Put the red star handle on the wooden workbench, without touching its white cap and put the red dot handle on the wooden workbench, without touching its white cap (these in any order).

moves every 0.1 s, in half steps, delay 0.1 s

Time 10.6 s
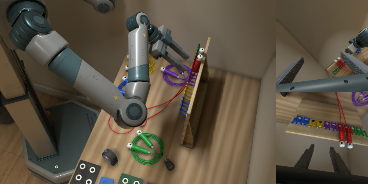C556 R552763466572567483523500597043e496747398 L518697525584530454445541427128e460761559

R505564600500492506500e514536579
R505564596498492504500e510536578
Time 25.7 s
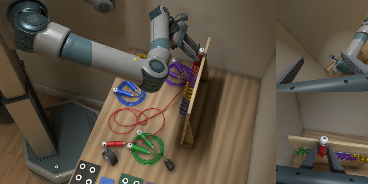C556 R571785492569568476468499405036e513729425 L517697525584530454445541427128e460761559

hold
R498498500500498500476
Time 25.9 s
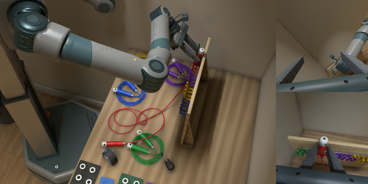C556 R571785492569568476468499405036e513729425 L517697525584529454445541427128e460761559

hold
hold
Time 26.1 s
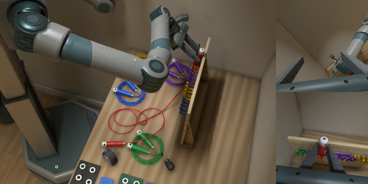C556 R572785492569568476468499405023e513729424 L517697525584529454445541427128e460761559

hold
R496494502
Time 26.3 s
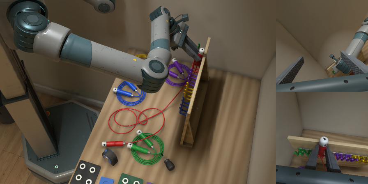C556 R572785492569568477469499405022e513729424 L517697525584529454445541427128e460761559

R496484502
R496468502
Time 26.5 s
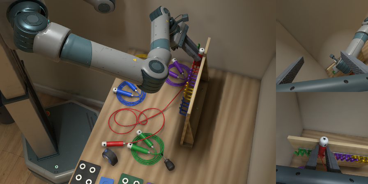C556 R571784492569568477469499405022e513729424 L518697525584529454445541427128e460761559

R494446502e508472502
R494428502e512458503
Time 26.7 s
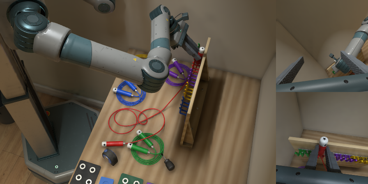C556 R571781492569568477469499405022e514727424 L518697525584529454445541427128e460761559

R494420502
R494422502
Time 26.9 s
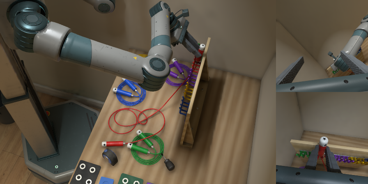C556 R571775492569568477469500405022e515723424 L517697525584529454445541427128e460761559

R494442502
hold
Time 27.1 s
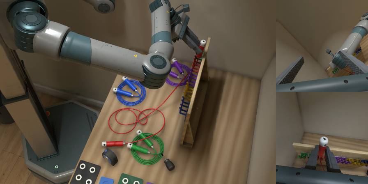C556 R571770492569568477469500405022e516720424 L517697525584529454445541427128e460761559

hold
hold
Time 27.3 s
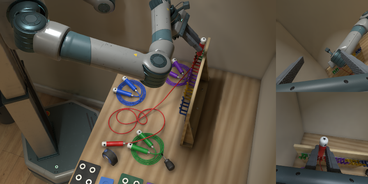C556 R571768492569568477469499405022e516720424 L517697525584529454445541427128e460761559

hold
hold
